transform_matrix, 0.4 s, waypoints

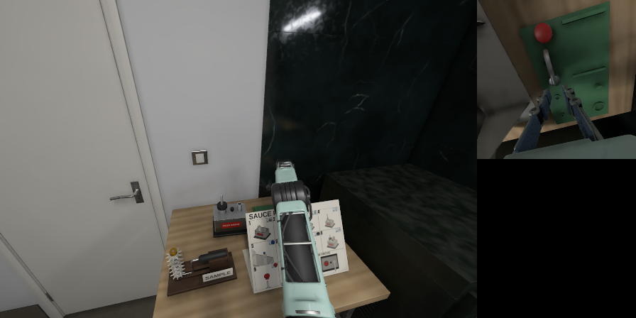R 673 -302 99, -1 -18 -98, 100 -4 0, 29. Base. Camera 10 115 754, 88 -20 -43, -22 -98 0
matrix: 0.038 0.999 -0.010 0.673 0.984 -0.039 -0.176 -0.302 -0.176 -0.003 -0.984 0.099; gripper: 0.029
base: 0.000 0.000 0.000

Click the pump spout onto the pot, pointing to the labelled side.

matrix: 0.032 0.999 -0.011 0.671 0.984 -0.033 -0.176 -0.300 -0.176 -0.005 -0.984 0.056
